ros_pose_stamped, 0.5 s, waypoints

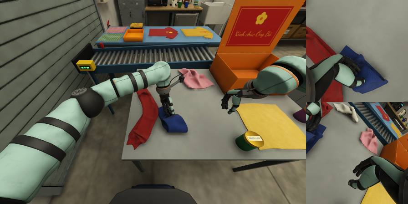R 467 -316 119, -31 0 -95, 95 0 -31, 20, tips 13 23 105, 18 56 105, 4 56 105. L 491 -90 51, -77 -37 -52, -47 -23 85, 19, tips 13 -23 105, 18 -55 105, 3 -55 106. Base. Head 0 36. Camera 213 -2 474, 64 0 -77, 0 -100 0
right_pose: {position: {x: 0.4671, y: -0.3163, z: 0.1192}, orientation: {x: -0.699, y: -0.698, z: 0.111, w: 0.112}}
right_gripper: {position: 0.0203}
right_thumb: {thumb_x: 0.0128, thumb_y: 0.0229, thumb_z: 0.1046}
right_index: {index_x: 0.0179, index_y: 0.0558, index_z: 0.1053}
right_middle: {middle_x: 0.0037, middle_y: 0.0557, middle_z: 0.1054}
left_pose: {position: {x: 0.4912, y: -0.0904, z: 0.0513}, orientation: {x: 0.740, y: -0.463, z: -0.258, w: 0.414}}
left_gripper: {position: 0.0194}
left_thumb: {thumb_x: 0.0128, thumb_y: -0.0234, thumb_z: 0.1045}
left_index: {index_x: 0.0176, index_y: -0.0554, index_z: 0.1049}
left_middle: {middle_x: 0.0034, middle_y: -0.0553, middle_z: 0.1058}
base: {forward: 0.0000, left: 0.0000, turn_left: 0.000}
head: {pan: 0.001, tilt: 0.621}

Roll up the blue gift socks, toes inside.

right_gripper: {position: 0.0202}
right_thumb: {thumb_x: 0.0129, thumb_y: 0.0221, thumb_z: 0.1046}
right_index: {index_x: 0.0179, index_y: 0.0562, index_z: 0.1056}
right_middle: {middle_x: 0.0037, middle_y: 0.0556, middle_z: 0.1054}
left_pose: {position: {x: 0.5023, y: -0.0856, z: 0.0564}, orientation: {x: 0.743, y: -0.477, z: -0.253, w: 0.395}}
left_gripper: {position: 0.0197}
left_thumb: {thumb_x: 0.0129, thumb_y: -0.0224, thumb_z: 0.1042}
left_index: {index_x: 0.0176, index_y: -0.0554, index_z: 0.1050}
left_middle: {middle_x: 0.0034, middle_y: -0.0558, middle_z: 0.1060}
base: {forward: 0.0000, left: 0.0001, turn_left: 0.000}
